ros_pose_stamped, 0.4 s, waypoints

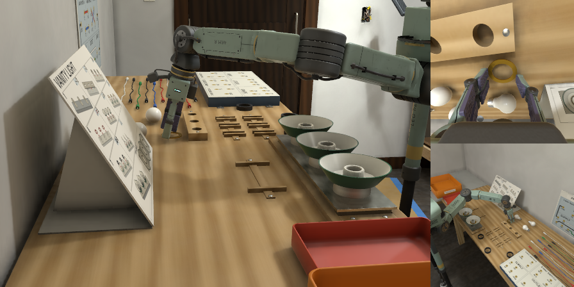R 828 -218 880, 23 -12 -96, 28 96 -5, 55. Base. Camera 1029 1040 1253, -24 -92 -31, -97 25 1
pose: {position: {x: 0.8279, y: -0.2178, z: 0.8804}, orientation: {x: 0.139, y: 0.981, z: -0.045, w: 0.126}}
gripper: {position: 0.0546}
base: {forward: 0.0000, left: 0.0000, turn_left: 0.000}

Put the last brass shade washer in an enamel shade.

pose: {position: {x: 0.8201, y: -0.2042, z: 0.9131}, orientation: {x: 0.150, y: 0.980, z: -0.046, w: 0.125}}
gripper: {position: 0.0520}
base: {forward: 0.0002, left: 0.0002, turn_left: 0.000}
